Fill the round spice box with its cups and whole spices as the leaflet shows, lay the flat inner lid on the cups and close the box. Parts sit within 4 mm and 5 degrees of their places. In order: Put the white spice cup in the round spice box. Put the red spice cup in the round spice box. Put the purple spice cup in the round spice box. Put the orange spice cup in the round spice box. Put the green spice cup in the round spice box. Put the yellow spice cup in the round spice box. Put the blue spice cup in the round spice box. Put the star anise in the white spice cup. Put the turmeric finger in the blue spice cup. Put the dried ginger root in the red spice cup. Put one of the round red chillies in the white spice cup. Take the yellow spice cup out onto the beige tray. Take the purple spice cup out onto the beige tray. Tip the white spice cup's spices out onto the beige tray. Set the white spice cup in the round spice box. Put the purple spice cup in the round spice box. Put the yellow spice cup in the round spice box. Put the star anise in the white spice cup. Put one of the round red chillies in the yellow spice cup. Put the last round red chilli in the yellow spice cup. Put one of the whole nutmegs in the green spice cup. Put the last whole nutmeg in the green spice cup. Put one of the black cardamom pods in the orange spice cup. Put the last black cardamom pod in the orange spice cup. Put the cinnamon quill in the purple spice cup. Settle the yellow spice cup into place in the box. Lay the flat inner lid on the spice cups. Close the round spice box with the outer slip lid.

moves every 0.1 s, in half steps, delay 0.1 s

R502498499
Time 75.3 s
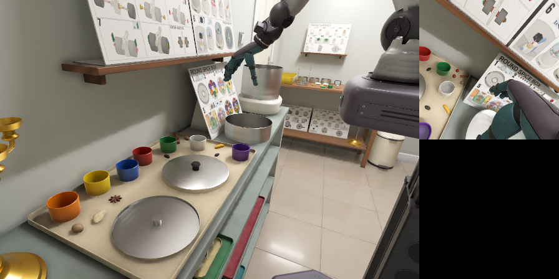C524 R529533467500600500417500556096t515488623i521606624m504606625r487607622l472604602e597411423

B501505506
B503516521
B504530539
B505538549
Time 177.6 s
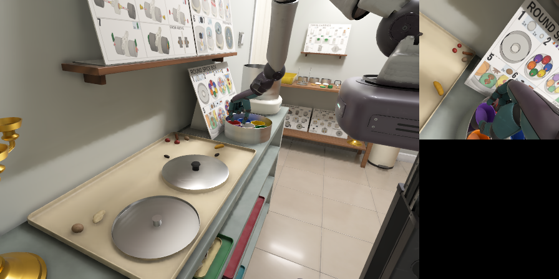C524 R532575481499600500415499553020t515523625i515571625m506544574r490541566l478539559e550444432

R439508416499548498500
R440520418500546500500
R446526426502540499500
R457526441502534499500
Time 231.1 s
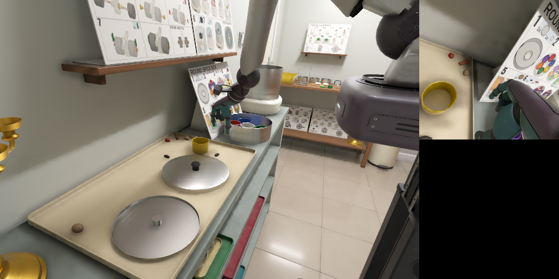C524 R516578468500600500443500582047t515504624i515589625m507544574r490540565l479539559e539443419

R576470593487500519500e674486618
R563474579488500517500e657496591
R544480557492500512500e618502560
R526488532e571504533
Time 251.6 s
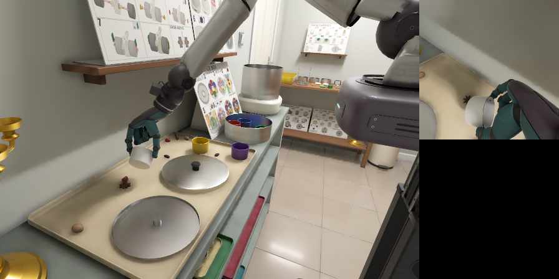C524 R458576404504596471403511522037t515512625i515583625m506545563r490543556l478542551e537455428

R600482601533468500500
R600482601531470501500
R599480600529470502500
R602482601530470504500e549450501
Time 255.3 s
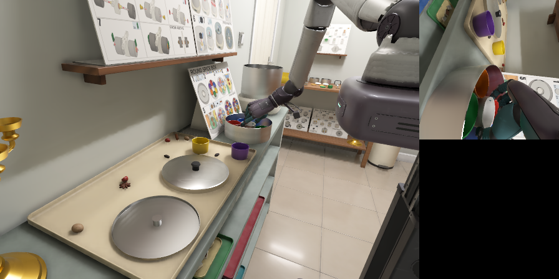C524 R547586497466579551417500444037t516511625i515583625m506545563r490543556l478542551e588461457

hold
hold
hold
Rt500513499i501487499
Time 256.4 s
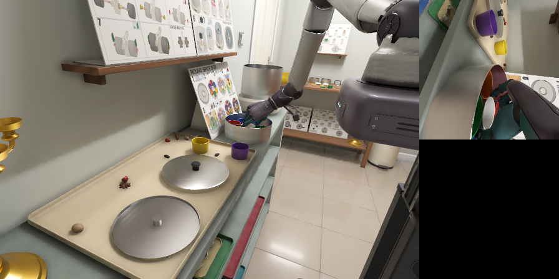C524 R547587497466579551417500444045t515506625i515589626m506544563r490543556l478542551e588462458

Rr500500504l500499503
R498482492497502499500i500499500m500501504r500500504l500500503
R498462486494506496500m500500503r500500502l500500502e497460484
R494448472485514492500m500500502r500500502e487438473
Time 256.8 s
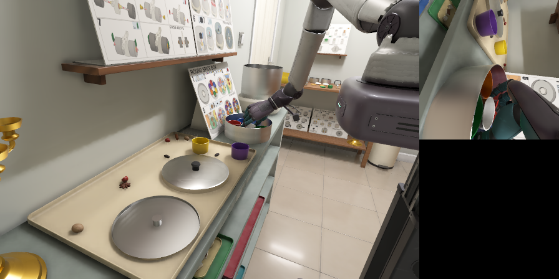C524 R547587497466579551417500444050t515502625i515592626m506543572r490541563l478540556e588462458

R488444459478522486500r500500502
R484450446471528485500l501500501
R480458439468530484500r500499501
R481466431466530485500r500499501
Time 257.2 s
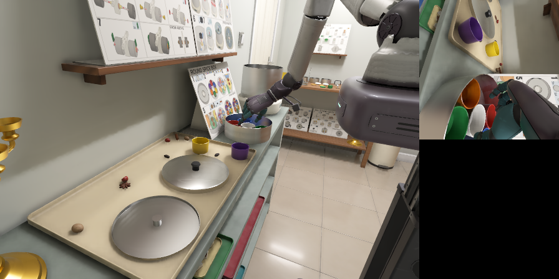C524 R545579491476586545412500453050t515502625i515591626m506543574r490541565l478540558e585451452

R480472428466530485500l500499501
R479480422465530486500
R477488416464532488500
R476496410463532491500
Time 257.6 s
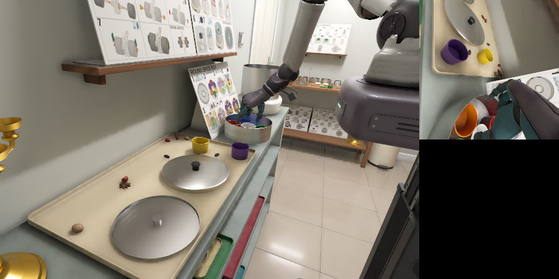C524 R542575479490595531405500469050t515502625i515591626m506543574r490540566l479539559e578442446

R475500404464532493500
R473502398464530493500e481486482
R472502396463530495500e484490485
R471500394463530497500
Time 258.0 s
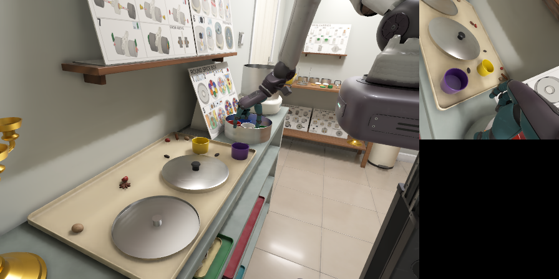C524 R538575464498599511401500486050t515502625i515591626m506543574r490540566l478539559e573439442

R471498394464530499500
R473494404467528500500
R476494421471522500500
R485494448480514500500
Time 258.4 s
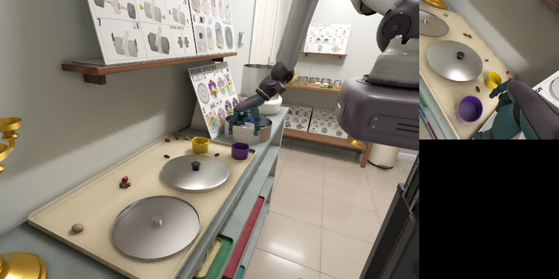C524 R533575446500600491400500504050t515502625i515591626m506543574r490540566l478539559e571438440

R493496470
hold
hold
hold
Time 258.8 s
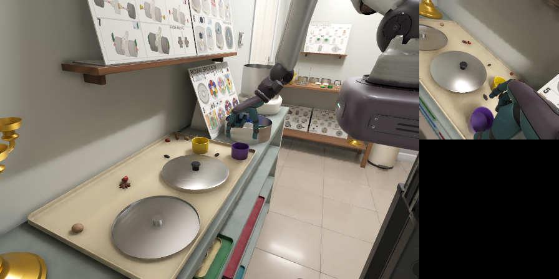C524 R531574439499599483400501510050t515502625i515591626m506543574r490540566l478539559e570437439

R502524499t500501500i500499500
R504546498501502502500t500504500i500495500m500500499
R504560498t500499500i501500500m499500500
R502556499t500508500i501492500m500500499r500500499l500500499
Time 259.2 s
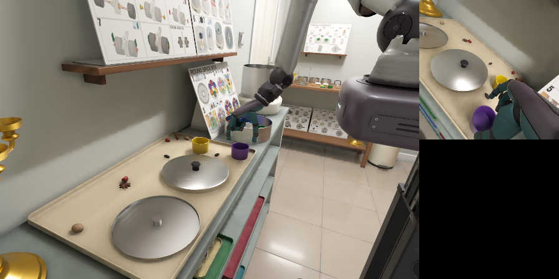C524 R531579439499598483401500510047t515504625i515588626m506543574r490540566l478539559e569440441

R502546499t500499500i500502500m500500501r499500500l501500500
R502536499r499500500
R502522499r500500501l500500501
hold
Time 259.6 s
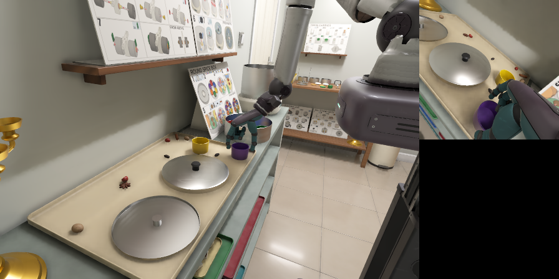C524 R531586439498598483401500511047t515505625i515589626m506543574r490540566l479539559e567448446

hold
hold
Rt500504500i500495500
Rt500510500i500489500
Rt500510500i500489500
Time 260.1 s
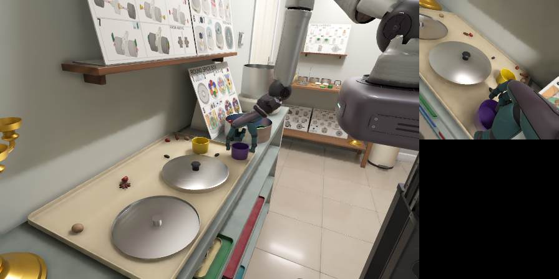C524 R531587439498599483401500510045t515505625i515588626m506543575r490540566l478539560e567449446

Rt500510500i500496500
Rt500498500i500499500
Rt500503499i501494499m500500499r500500499l501500499
Rt500507499i501487499m500500497r500500497l501500497
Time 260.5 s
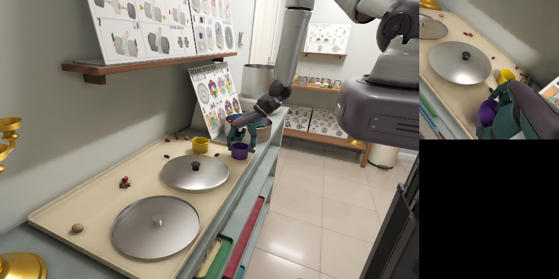C524 R531587439498599483401500510036t515511625i515582626m506543575r490540566l478539560e567449446

Rt500513498i501485498
R502496499t501513499i501488499m500500497r500500497
R501482502500502500500t501517498i501486498m500500497r500500497l501501497
R502468508500508500500i501485498m500500497r500500497
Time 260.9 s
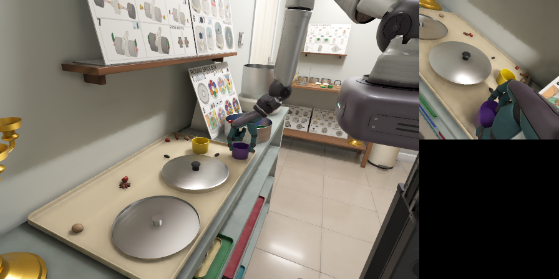C524 R531587439498599483401500511034t515512624i515578625m506543571r490540563l479539557e567449446

R500460520500518500500m500500497r500500497
R498460534500530500500m500500497r500500497l500500498
R497462546500538500500
R496464553500542500500m500500497r500501497l500500498
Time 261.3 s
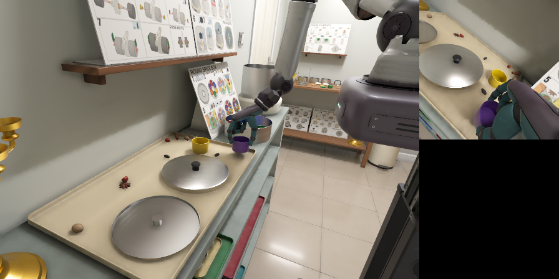C524 R531581443496599483402500521033t515512624i515578625m506544567r490540560l479540554e569444444

R497460561500544500500
R497454570500546500500m500500497l500501498
R499448578500546500500
R500448586500546500500m500501498r499501499
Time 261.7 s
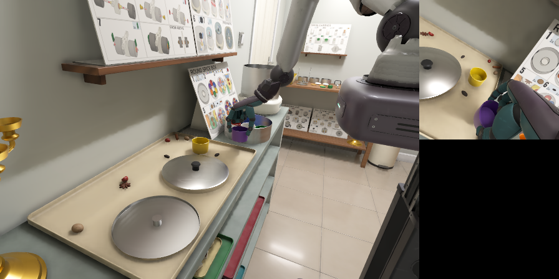C524 R530574453492598484411500545033t515512624i515578625m506544564r490541557l479540552e571439441

R502454594500544500500
R502462600502544499500
R504476608502544499500r500501499l500501500
R507490609502544499500
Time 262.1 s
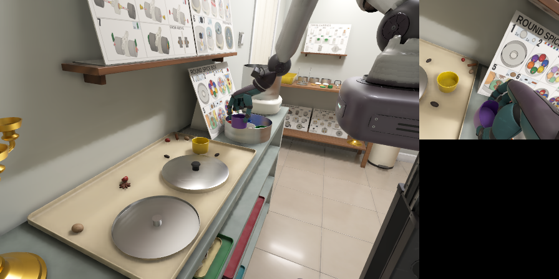C524 R530567469489598487425500566034t515513624i515578625m506545563r490542557l478541551e575434438

R508500598500538500500
R508506578501530502500
R505504548501520502500
R503502525
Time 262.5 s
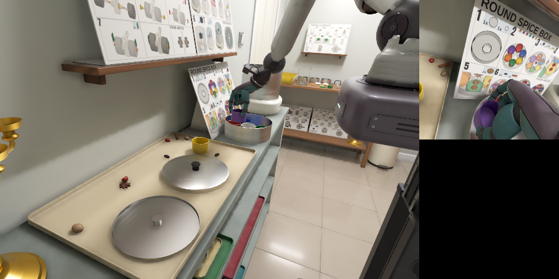C524 R531568485486598489440501580034t515513624i515578625m506545563r490542556l478542551e575436440

R501500506502504499500
hold
hold
hold
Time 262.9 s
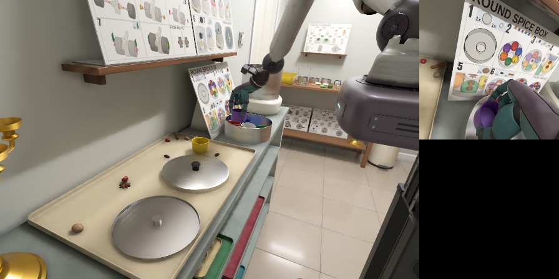C524 R531568487486598490443500582034t515513624i515578625m506545563r490542556l478542551e574437440

R501516502
R499534503
R499550503
R498556501
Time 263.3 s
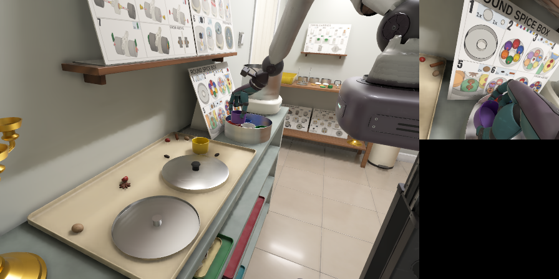C524 R531571487486599490443500582034t515513624i515578625m506545563r490542556l478542551e573439441

R500556500
R502554499
R501548497
R501544497
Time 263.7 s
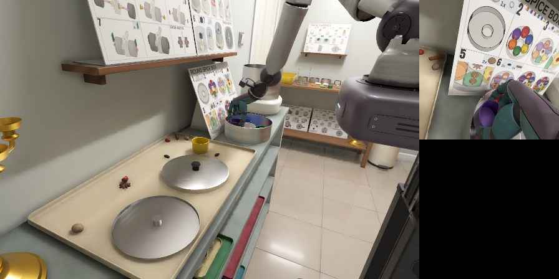C524 R531580487486598490443500582034t515513624i515578625m506545563r490542556l478542551e568446445

R501536497
R501528497
R502516499
hold
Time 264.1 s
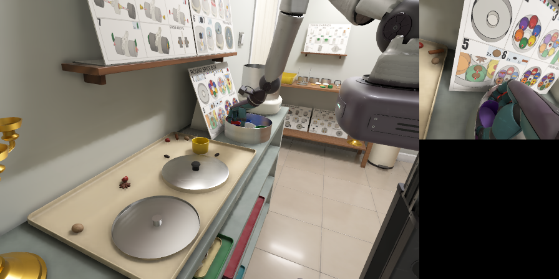C524 R531586487486599490443500582034t515513624i515578625m506545563r490542556l478542551e565452447

hold
hold
Rt501511499i501488499r500501500
Rt500504500i500496500r500501500
Rt500499500i500501500r500499500
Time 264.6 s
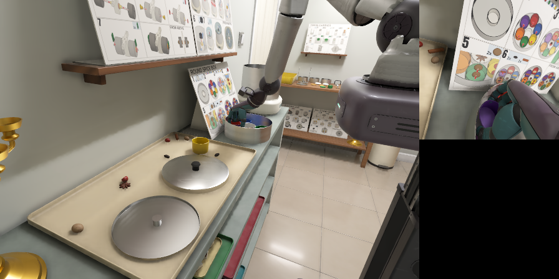C524 R531587487486599490443500582034t515512624i515579625m506545563r490542556l478542551e565453447

Rt500497500i500503500r500499500
Rt500495500i500505500
Rt500490500i500511500m500499505r500498503l501498502
Rt500493500i500509500m500498507r500499506l501497503
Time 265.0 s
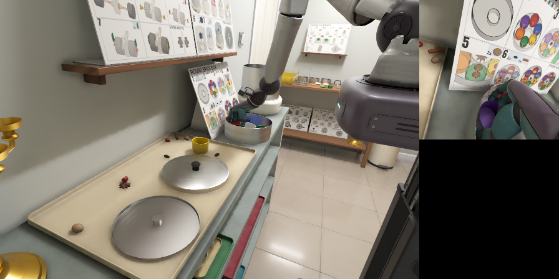C524 R531587487486599490443500582039t515509624i515582626m506545563r490542556l478542551e565453447

Rt500496500m500499509r500499506l500498506
R501496497i500501500m500500506l500499504
R501480497m500501504r500500502
R501458497t500501500r500500502l501500502
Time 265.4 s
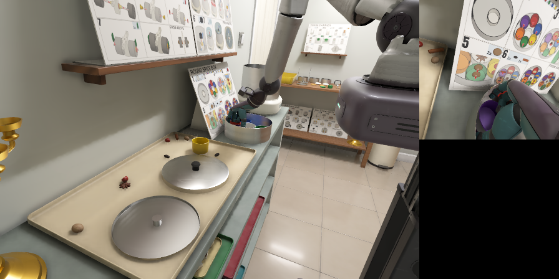C524 R531587487486599490443500582049t515503624i515591626m506543572r490540562l478539556e565453447

R497428495r500500502
R491408485503500497500m500500501r500500502
R471422456505500491500r500500502l500500502
R447448430509500487500
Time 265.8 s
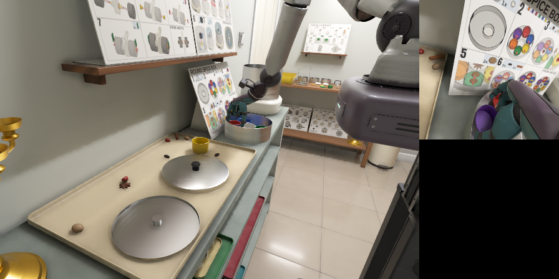C524 R530578487486599490443500582049t515503624i515590626m506544574r490540565l479539558e568445444

R427480408512500483500
R418498404515500480500
R413504403516500477500
R410506405518500476500
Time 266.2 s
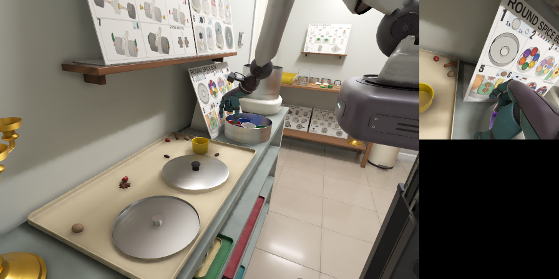C524 R520572475495600496443500582049t515503624i515590626m506544574r490540566l479539560e550438426

R408506406518500476500
R408506410517498479500
R420506422514500483500
R438506438511500486500
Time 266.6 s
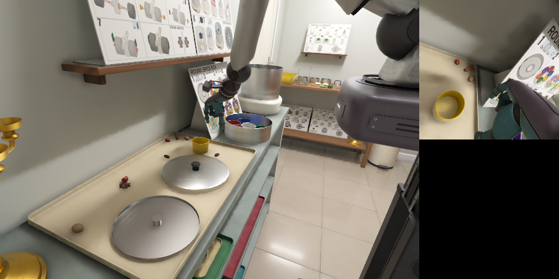C524 R506574460508600505443501582049t515503624i515590626m506544574r490540566l479539560e528443397

R463502462
R483500482505500496500
hold
hold
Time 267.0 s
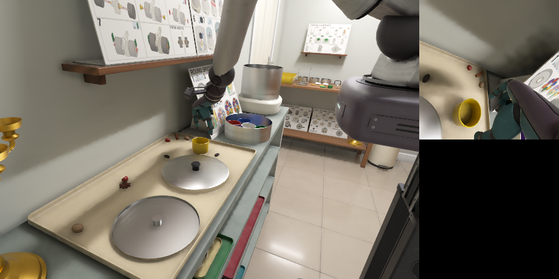C524 R498574452514599510443500582049t515503624i515590626m506544574r490540566l479539560e521449379

hold
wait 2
R503500501
R503500503
hold
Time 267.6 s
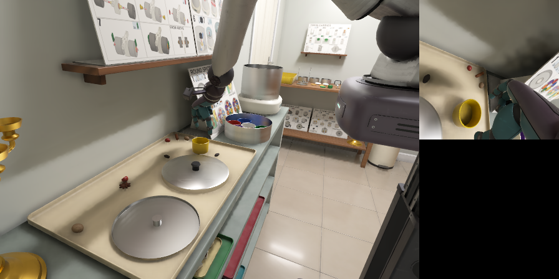C524 R497574452514598510443500582049t515503624i515590626m506544574r490540566l479539560e521450378

R503500503
hold
hold
R504522498
R503546497
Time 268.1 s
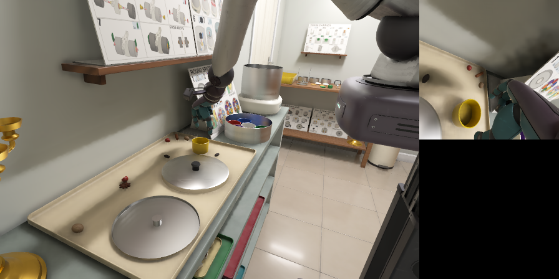C524 R498574452514598510443500582049t515503624i515590626m506544574r490540566l479539560e521450379

R503560497
R502556499
R503544501
R504536500
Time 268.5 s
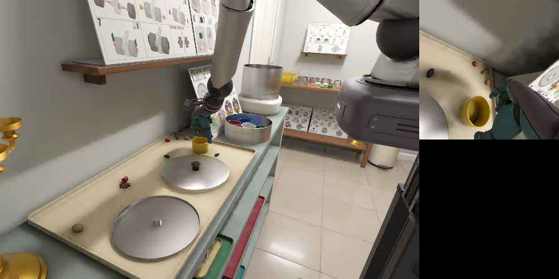C524 R497583452514598510443500582049t515503624i515590626m506544574r490540566l479539560e518457379

R504522500
hold
hold
hold
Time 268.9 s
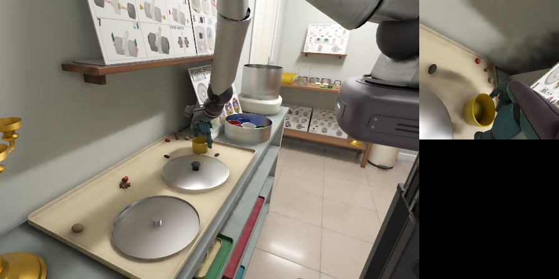C524 R498587452514598510443500582049t515503624i515590626m506544574r490540566l479539560e516461380

Rt500506500i500495500
Rt500512500i500489500
Rt500512500
Rt499500500i500499500
Rt500503500i501497500m500500499r500500499l500500499
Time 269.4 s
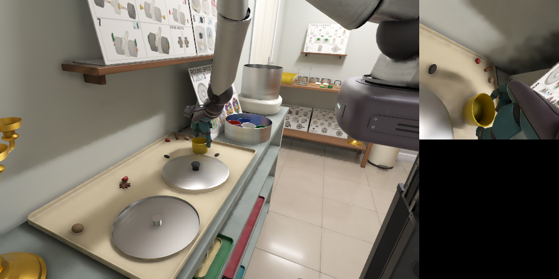C524 R498587452514598510443500582036t515512624i515582626m506544574r490540566l479539560e516461380

Rt500509499i501491499m500500497r500500497l500500497
R503496501t501515499i501486499l501500497
R507482506m500500497r500500497
R515464513t501515498i501485498m500500497r500500497l501501497
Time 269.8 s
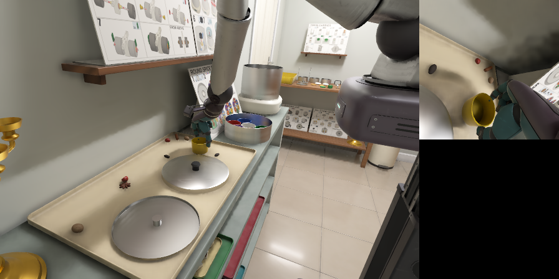C524 R498587452514598510443500582033t515514624i515581625m506544571r490540563l479539557e516461380

R536448534t501515498m500500497
R558440555i502484498m500500497r500500497
R578438574m500500497r500500497l500500498
R590440584
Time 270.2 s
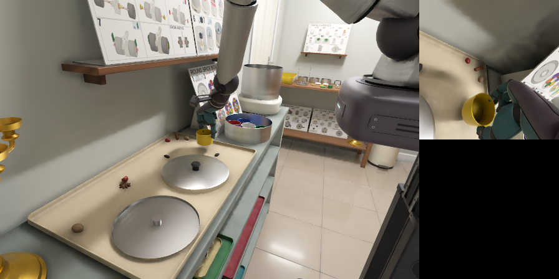C524 R504579457514598510443500582033t515514624i515580625m506544568r490540560l479540554e519454385

R597444590i501485498m500500497r500501497l500500498e567436606
R600450592e574442607
R603458593e581452608
R605464594m500501498r499501499l500501499e588458609
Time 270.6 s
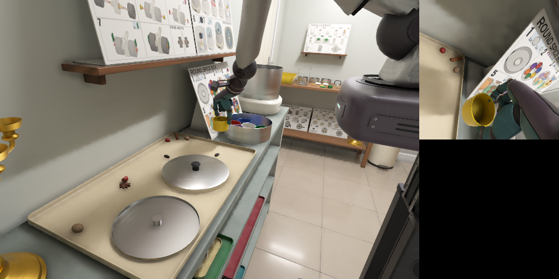C524 R519570472514598510443500582033t515514624i515580625m506544565r490541557l479540552e530443401

R607474594e592468607
R610482595e597478605
R612490594r500501499l500501499e600488601
R612496594e605496597
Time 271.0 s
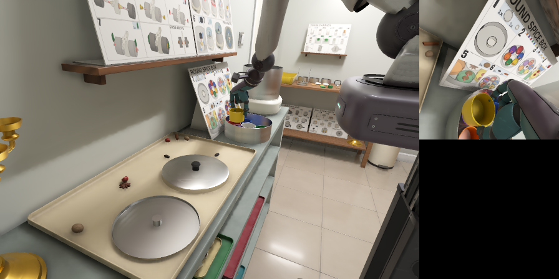C524 R536566487514598510443500582033t515514624i515580625m506545563r490542557l478541551e544437419

R611502592e606504592
R608508586e608512585
R596508574e596514570
R578508559e580514553
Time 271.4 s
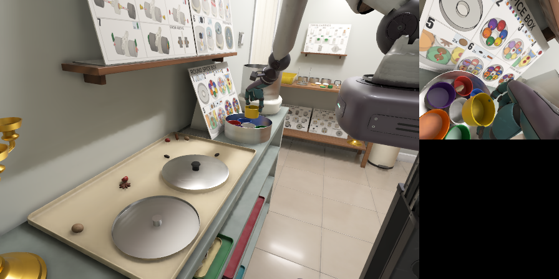C524 R554567502514598510443500582033t515514624i515580625m506545563r490542556l478542551e562437434

R548504537e551510534
R525502517e525506517
Re509502505
hold
